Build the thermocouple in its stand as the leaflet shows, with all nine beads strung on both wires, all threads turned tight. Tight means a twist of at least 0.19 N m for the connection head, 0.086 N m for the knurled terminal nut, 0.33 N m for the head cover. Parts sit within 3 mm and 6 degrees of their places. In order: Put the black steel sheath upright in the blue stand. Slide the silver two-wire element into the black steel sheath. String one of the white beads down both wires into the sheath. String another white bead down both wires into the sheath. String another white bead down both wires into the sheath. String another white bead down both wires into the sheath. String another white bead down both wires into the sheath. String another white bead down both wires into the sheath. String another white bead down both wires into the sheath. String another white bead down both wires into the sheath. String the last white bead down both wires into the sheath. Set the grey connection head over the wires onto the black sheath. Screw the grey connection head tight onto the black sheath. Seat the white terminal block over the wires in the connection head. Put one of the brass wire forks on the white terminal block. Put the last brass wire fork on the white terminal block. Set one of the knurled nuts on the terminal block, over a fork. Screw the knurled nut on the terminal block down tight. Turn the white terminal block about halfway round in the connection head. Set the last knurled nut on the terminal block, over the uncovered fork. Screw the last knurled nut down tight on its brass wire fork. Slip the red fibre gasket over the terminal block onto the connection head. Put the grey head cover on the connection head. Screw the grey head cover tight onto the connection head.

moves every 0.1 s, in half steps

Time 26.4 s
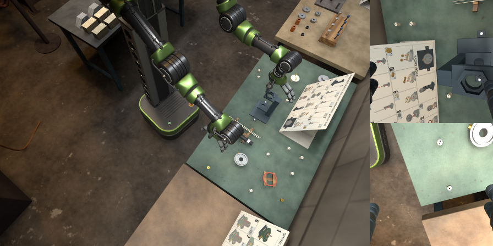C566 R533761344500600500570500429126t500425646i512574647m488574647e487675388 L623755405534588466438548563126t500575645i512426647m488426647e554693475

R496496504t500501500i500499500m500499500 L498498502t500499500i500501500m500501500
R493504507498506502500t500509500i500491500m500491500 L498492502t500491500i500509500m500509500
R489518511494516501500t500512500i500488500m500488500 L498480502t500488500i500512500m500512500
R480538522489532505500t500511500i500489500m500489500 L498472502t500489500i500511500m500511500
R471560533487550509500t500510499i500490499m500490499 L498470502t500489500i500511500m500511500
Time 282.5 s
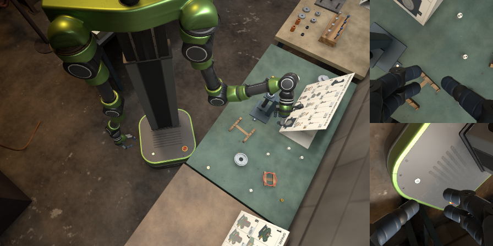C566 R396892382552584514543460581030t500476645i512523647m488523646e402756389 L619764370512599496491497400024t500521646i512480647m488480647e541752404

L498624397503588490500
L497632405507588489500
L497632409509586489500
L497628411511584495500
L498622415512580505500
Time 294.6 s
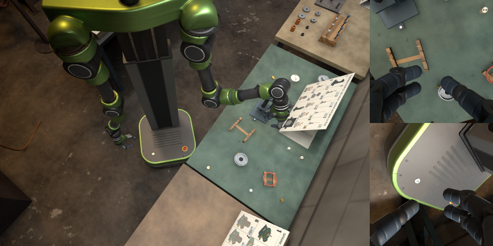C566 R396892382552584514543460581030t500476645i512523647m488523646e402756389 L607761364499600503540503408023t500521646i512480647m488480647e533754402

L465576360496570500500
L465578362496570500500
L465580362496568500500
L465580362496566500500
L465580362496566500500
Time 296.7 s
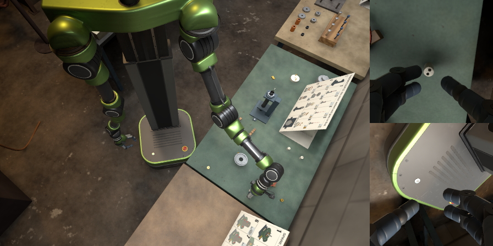C566 R396892382552584514543460581030t500476645i512523647m488523646e402756389 L588809288500600500435500424023t500521646i512480647m488480647e545740367

L500522502498500500500
L500534502
L500538502
L500536504
L500530502
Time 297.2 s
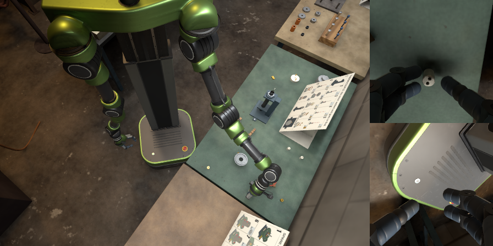C566 R396892382552584514543460581030t500476645i512523647m488523646e402756389 L588815288500600500435500424023t500521646i512480647m488480647e546739366

L500518502
hold
hold
Lt500495500i500505500m500505500
Lt500494500i500506500m500506500
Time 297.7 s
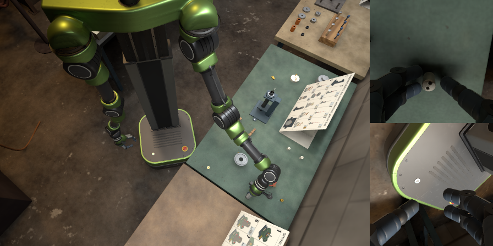C566 R396892382552584514543460581030t500476645i512523647m488523646e402756389 L589818288500600500435500424020t500519646i512482647m488482647e547739366

Lt500494500
Lt500494500i500506500m500506500
Lt500494500i500506500m500506500
Lt500494500i500506500m500506500
Lt500499499i500506499m500501499
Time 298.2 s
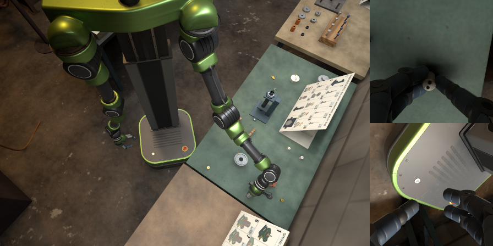C566 R396892382552584514543460581030t500476645i512523647m488523646e402756389 L589818288500600499435500424007t500512647i512488648m488488648e547739366

L498500502t500496498i500503498m500504498
Lt500493496i500504497m500506497
Lt500494497i500502498m500504498
hold
Lt500495499
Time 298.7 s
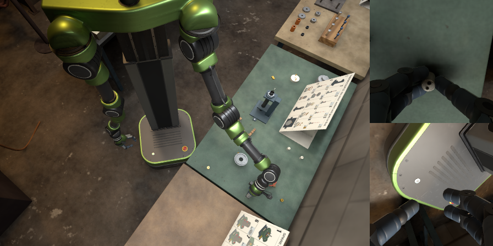C566 R396892382552584514543460581030t500476645i512523647m488523646e402756389 L588818288500600500435500424006t500511645i512488646m488488647e547739366

Lt500496499m500505499
hold
hold
L500480502
L501462508
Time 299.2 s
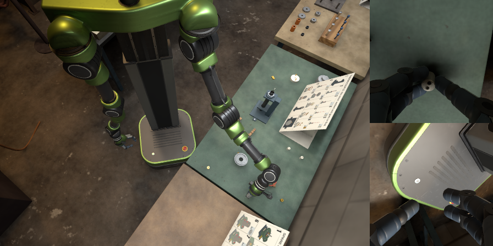C566 R396892382552584514543460581030t500476645i512523647m488523646e402756389 L588817288500600500435500424006t500512646i512488646m488488647e547739366

L507440531500492500500
L512428561500482500500t500495498i500504499m500505498
L521422598500470500500
L526420625500460500500t500494498m500506498
L528422641500450500500i500505499
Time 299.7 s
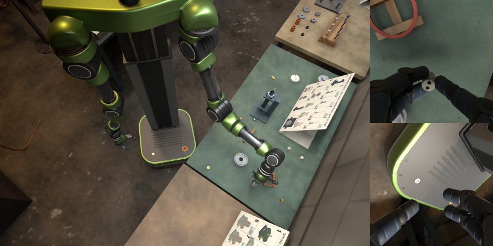C566 R396892382552584514543460581030t500476645i512523647m488523646e402756389 L592804301500600499447499415006t500511646i512488647m488488647e541747379

L530422648502444500500
L532422648502438500500
L532422648502434502500m500506497
L532424650502430502500
L532424650502428500500
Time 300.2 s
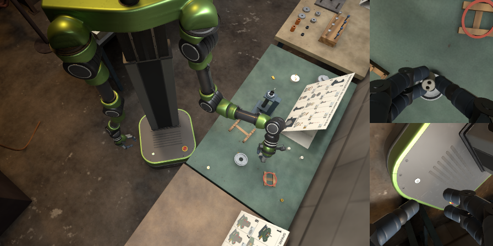C566 R396892382552584514543460581030t500476645i512523647m488523646e402756389 L599786335500600499493499400006t500511646i512489647m488489647e531753395

L532422650502424500500
L532422650502422500500
L532422650502422500500
L532422650502420500500
L532422650502420500500
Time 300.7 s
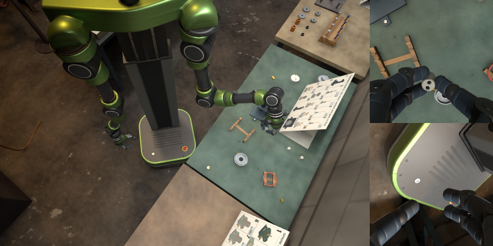C566 R396892382552584514543460581030t500476645i512523647m488523646e402756389 L606772362500600499541499409006t500511646i512489647m488489647e526755403

L532424650502420500500
L534424650502422500500
L534424648502424500500
L532424644502430500500
L531428636502436500500
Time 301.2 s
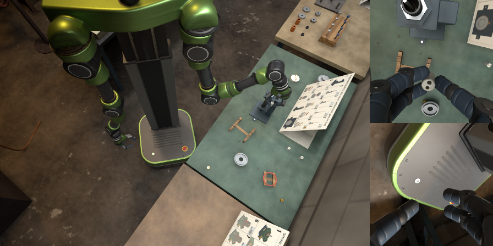C566 R396892383552584514543460581030t500476645i512523647m488523646e402756389 L613756392500600499583499444006t500511646i512489647m488489647e531754407

L525438619502446500500
L521452598502456500500
L515470572502470500500
L511486547502482500500
L505496529
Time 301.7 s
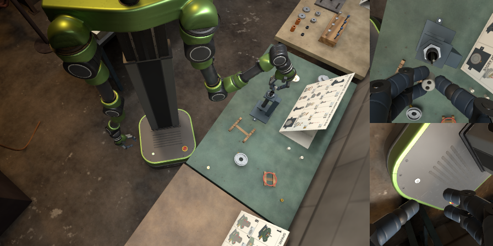C566 R396892383552584514543460581030t500476645i512523647m488523646e402756389 L617747411500600500595500470006t500511646i512489647m488489647e540752411

hold
L499498508
hold
hold
hold
L504506504502506502500
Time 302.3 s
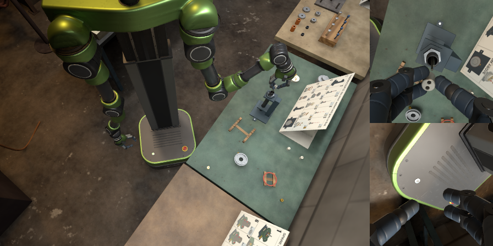C566 R396892383552584514543460581030t500476645i512523647m488523646e402756389 L618747413500600500596500472006t500511646i512489647m488489647e540752411

L507512507504512502500
L509516507504514502500
L507516507504512502500i500505498m500505499
L504514504502508502500
L500512502
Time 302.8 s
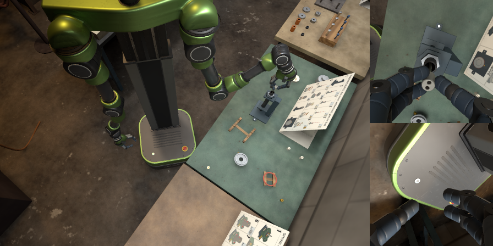C566 R396892383552584514543460581030t500476645i512523647m488523646e402756389 L619750415498600503593503464006t500511646i512489647m488488647e541752412

L498512500
L498514500t500496498i500504498m500504498
L498516500
L498518502500502498500
L498522502
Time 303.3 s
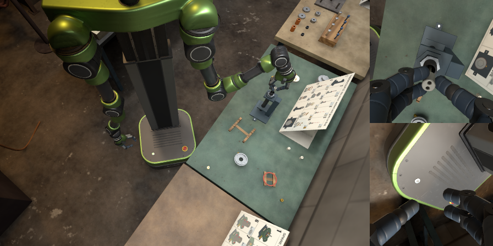C566 R396892383552584514543460581030t500476645i512523647m488523646e402756389 L619754415498600503593503463006t500512645i512489647m488488647e539752412

L498526502500502498500
L498526502
L498524500500502500500
L498522500
L498518500
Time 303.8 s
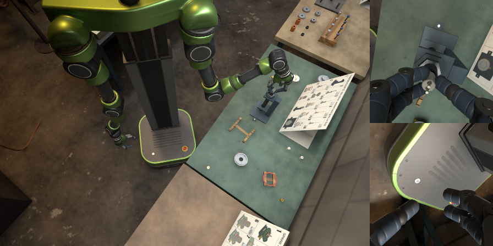C566 R396892383552584514543460581030t500476645i512523647m488523646e402756389 L619759415498600503593503462006t500512645i512489647m488488647e535753411

L498512500
hold
hold
hold
Lt500498499i500502499m500502499
Lt500499500i500500501m500500501
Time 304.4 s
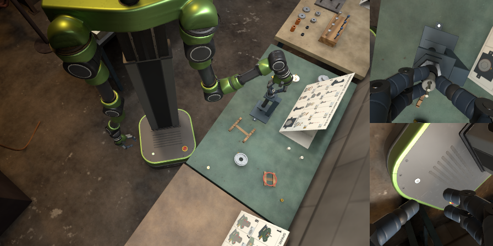C566 R396892383552584514543460581030t500476645i512523647m488523646e402756389 L619760415498600503592503462006t500512645i512489647m488489647e534754411

Lt500501500i500498500m500498500
Lt500503500i500497500m500497500
Lt500504500i500496500m500495500
Lt500506500i500493500m500493500
Li500493500m500493500
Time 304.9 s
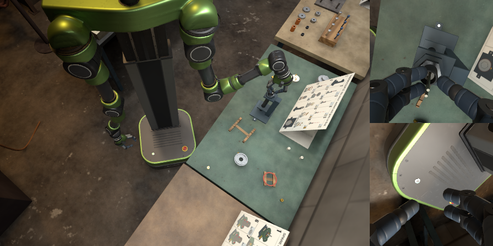C566 R396892383552584514543460581030t500476645i512523647m488523646e402756389 L619761415498600503592503462014t500517646i512486647m488485647e534754411

Li500494500
Li500498500m500499500
hold
L498490502t500502500i500499500m500499500
L498474502m500499500
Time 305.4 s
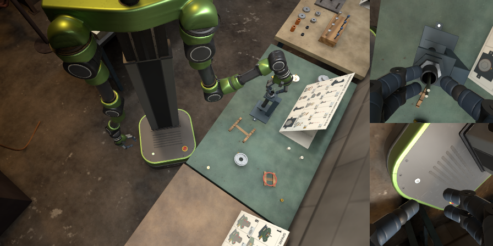C566 R396892383552584514543460581030t500476645i512523647m488523646e402756389 L619760415498600503592503462022t500520646i512480647m488481646e534754411

L499456494500502498500
L496444478501506494500
L493450451503518490500
L492468421506532484500
L500500398508546485500
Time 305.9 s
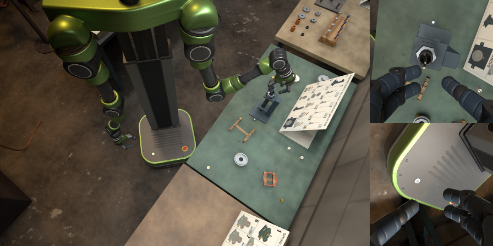C566 R396892383552584514543460581030t500476645i512523647m488523646e402756389 L619752410502600504590500457025t500521646i512480647m488480646e537753410

L516536381507558489500
L534566377509564493500
L550588380509566495500
L561602389509564495500
L568612396509560493500
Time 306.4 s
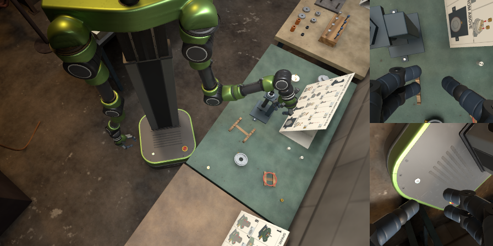C566 R396892382552584514543460581030t500476645i512523647m488523646e402756389 L626764384512599508561499421025t500521646i512479647m488480646e536753405

L570616402507558491500
L572616404505554490500
L569612408505550494500
L567606412504542496500
L560594421504536500500
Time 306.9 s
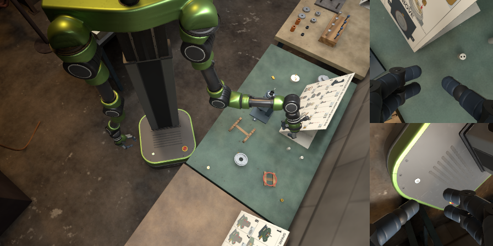C566 R396892382552584514543460581030t500476645i512523647m488523646e402756389 L641788363518598508527502404025t500521646i512479647m488480646e544750399

L553582433504528504500
L546572442503522510500
L543566450504518517500
L534558461506514519500
L520546476505508515500
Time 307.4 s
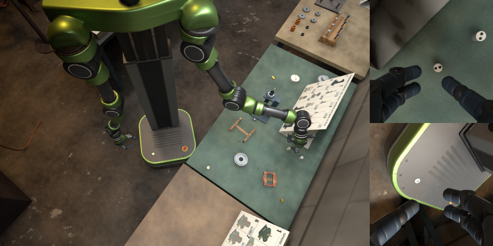C566 R396892382552584514543460581030t500476645i512523647m488523646e402756389 L650803352513599508511507401025t500521646i512479647m488480646e561740391

L509532489503504508500
L502518496500502504500
L498508500
hold
L498500502500500500500
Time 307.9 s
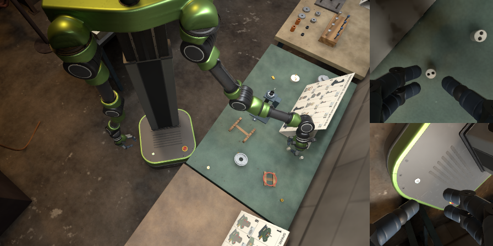C566 R396892382552584514543460581030t500476645i512523647m488523646e402756389 L652809349507599510508509401025t500521646i512479647m488480646e566736389

hold
hold
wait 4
L498496504
hold
hold
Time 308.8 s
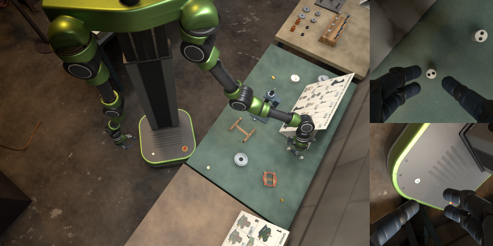C566 R396892382552584514543460581030t500476645i512523647m488523646e402756389 L652809349507599510508509401025t500521646i512479647m488480646e566736389

hold
L498508502
L498520500
L498530500
L498536500
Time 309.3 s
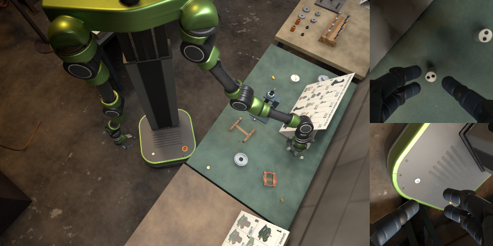C566 R396892382552584514543460581030t500476645i512523647m488523646e402756389 L652813349507599510508509401025t500521646i512479647m488480646e567736389

L498534502
L498528502
L498516502
L498508502
hold
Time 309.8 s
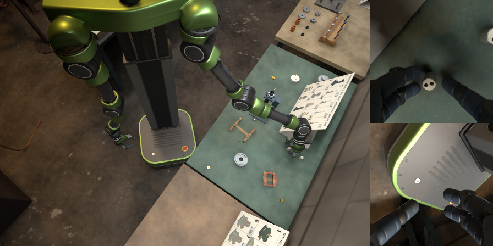C566 R396892382552584514543460581030t500476645i512523647m488523646e402756389 L652818349507599510508509401025t500521646i512479647m488480646e569734388

Lt500495500i500504500m500504500
Lt500494500i500505500m500505500
Lt500494500i500505500
Lt500494500i500505500m500505500
Lt500494500i500505500m500505500
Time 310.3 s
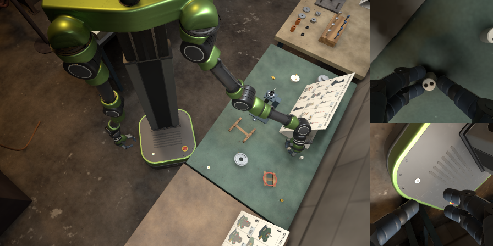C566 R396892382552584514543460581030t500476645i512523647m488523646e402756389 L652818349507599510508509401012t500514646i512485647m488485647e569734388

Lt500494500i500505500m500505500
Lt500494500i500505500m500505500
Lt500497498i500502499m500501499
Lt500495497i500504498m500503498
Lt500494497i500505498m500504498
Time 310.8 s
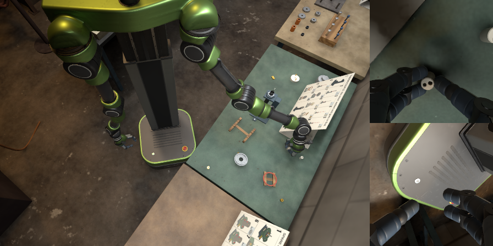C566 R396892382552584514543460581030t500476645i512523647m488523646e402756389 L652818349507599510508509401007t500511645i512487647m488488646e569734388

Li500506498
hold
hold
L496480502
L496462502500500498500
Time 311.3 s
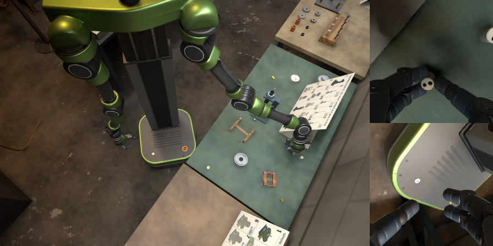C566 R396892382552584514543460581030t500476645i512523647m488523646e402756389 L652817349507599510508509401006t500511646i512488647m488488646e569734388

L496446504499506490500
L491438507500514478500
L485436515504528460500
L476434520509544445500
L467430531519562433500
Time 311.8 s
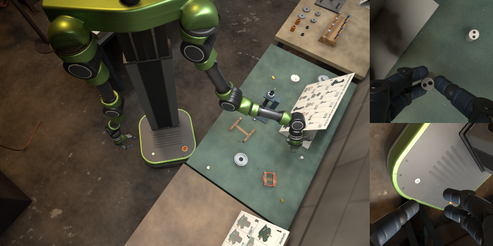C566 R396892382552584514543460581030t500476645i512523647m488523646e402756389 L650804352532594509493512401006t500511646i512488647m488488646e555744393

L460426538531578427500
L455426546541588426500
L453428552551594427500
L453432554557596431500
L455436554563598436500
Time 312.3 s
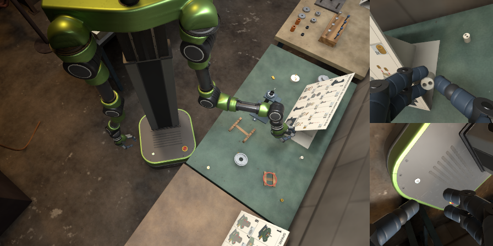C566 R396892382552584514543460581030t500476645i512523647m488523646e402756389 L643790360574567499455549425006t500511646i512488647m488488646e529755402

L457438554568598442500
L459438554572598447500
L459438554575598453500
L461438552577598457500
L461438552578598461500
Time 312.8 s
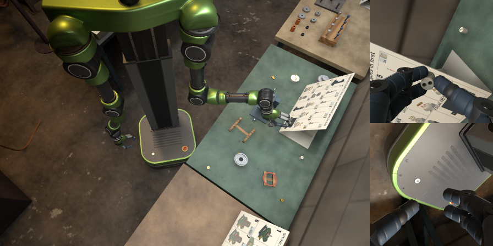C566 R396892383552584514543460581030t500476645i512523647m488523646e402756389 L635775372583543464456590506006t500511646i512488647m488488646e515756407

L463438553580598466500
L465438551579594472500
L467438549579592476500
L469440545578588481500
L471440545578586485500
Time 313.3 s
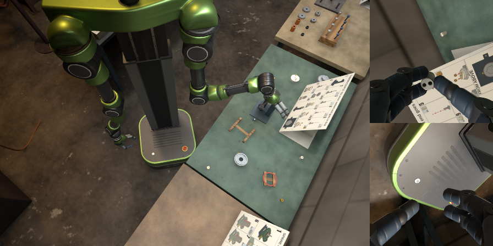C566 R396892383552584514543460581030t500476645i512523647m488523646e402756389 L627763381559556442501572570006t500511646i512488647m488488646e516756408

L471438547579588490500
L471434551583590494500
L470432559587592498500
L469432567588592505500
L476438580587590515500
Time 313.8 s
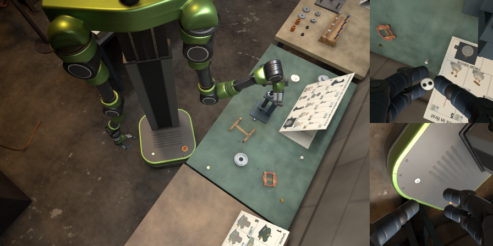C566 R396892383552584514543460581030t500476645i512523647m488523646e402756389 L621752392529584454549528582006t500511646i512488647m488488646e530755407

L483446589586586526500
L495464594575572535500
L503482589560558540500
L507498569541538534500
L505506547526522525500
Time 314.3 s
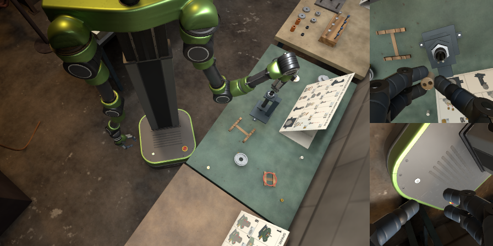C566 R396892383552584514543460581030t500476645i512523647m488523646e402756389 L619746411492600497583508556006t500511646i512488647m488488646e547750406

L503508526513510513500
hold
L499502506504502502500
hold
hold
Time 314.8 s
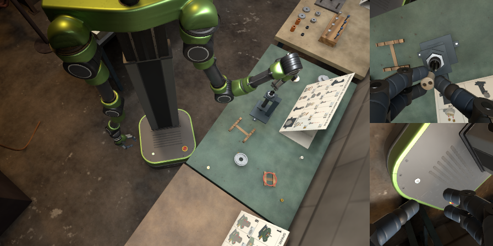C566 R396892383552584514543460581030t500476645i512523647m488523646e402756389 L619747414488599502584509554006t500511646i512488647m488488646e548749407

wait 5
L498500500
hold
hold
hold
L499506506500502500500
L501514510
L501518510
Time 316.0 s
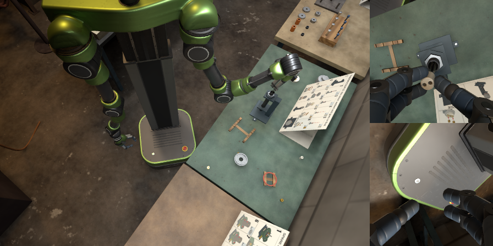C566 R396892383552584514543460581030t500476645i512523647m488523646e402756389 L620748415488599502584509553006t500511646i512488647m488488646e548749407

L499516506500502500500
L498514504
L498514502
L498514502
L498516500500502500500
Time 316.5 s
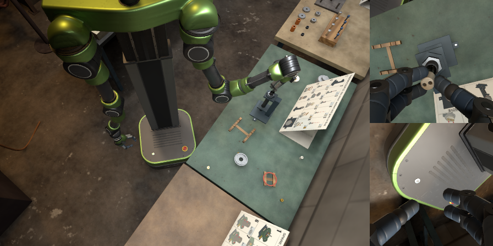C566 R396892383552584514543460581030t500476645i512523647m488523646e402756389 L620752415487599502585509552006t500511646i512488647m488488646e546750407

L498522500498504500500
L498526500498506498500
L496528502
L496528502500504500500i500506497
L498524502
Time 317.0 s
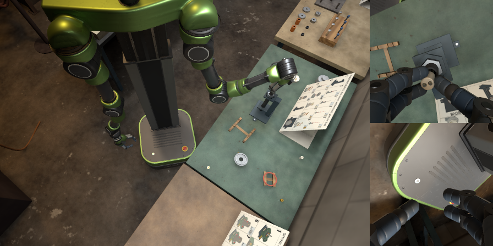C566 R396892383552584514543460581030t500476645i512523647m488523646e402756389 L619758415488599502586510549006t500511646i512488647m488488646e542751407

L498520502500502500500
L498514500
L498506500
hold
hold
Lt500496499i500504499m500503500
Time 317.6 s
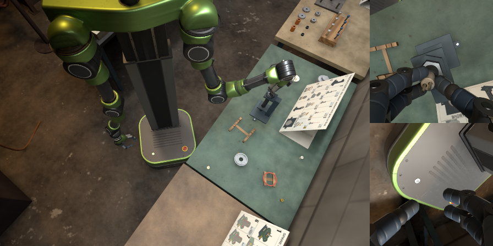C566 R396892383552584514543460581030t500476645i512523647m488523646e402756389 L619760415488599502587510549006t500511646i512488646m488488646e540752407

Lt500499500i500501500m500501500
Lt500501500i500499500m500499500
Lt500502500i500498500m500498500
Lt500503499i500497499m500496499
Lt500504500i500496500m500495500
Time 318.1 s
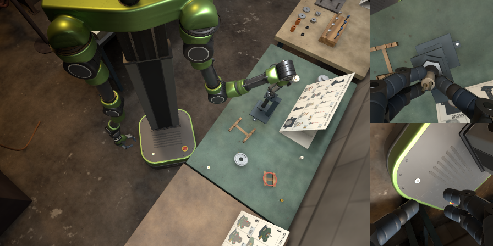C566 R396892383552584514543460581030t500476645i512523647m488523646e402756389 L620760415488599502587509549011t500514646i512485646m488486646e540752407

Lt500507500i500493500m500493500
Li500496500m500497500
Li500499500
hold
L498496502t500502499i500499500m500499500
L498482502
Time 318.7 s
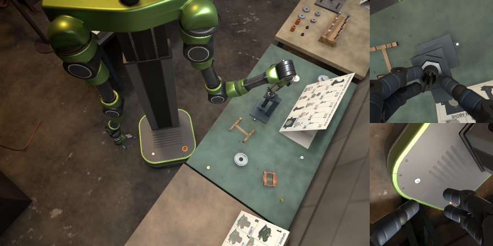C566 R396892383552584514543460581030t500476645i512523647m488523646e402756389 L620760415488599502587509549022t500520646i512481646m488481646e540752407

L498468498
L502462484500502500500m500499500
L505470464500506500500
L508500438502512500500
L512532417504518500500
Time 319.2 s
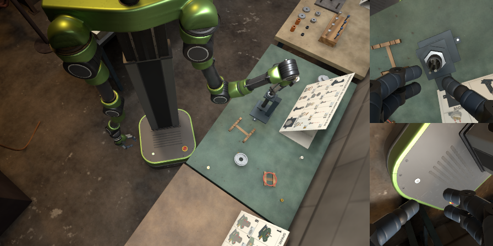C566 R396892383552584514543460581030t500476645i512523647m488523646e402756389 L620755410488599503588509546024t500522645i512480646m488480646e544751406

L516562395504522498500
L522578380505526494500
L531582370505526488500
L541580367504526482500
L555572369500524478500
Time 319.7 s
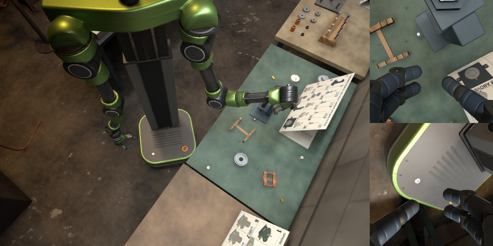C566 R396892382552584514543460581030t500476645i512523647m488523646e402756389 L626770386494599509595503531024t500522645i512480646m488480646e539752399

L569564370498522476500
L584552376496520476500
L596542379494518475500
L606532384492516475500
L612526386494514479500
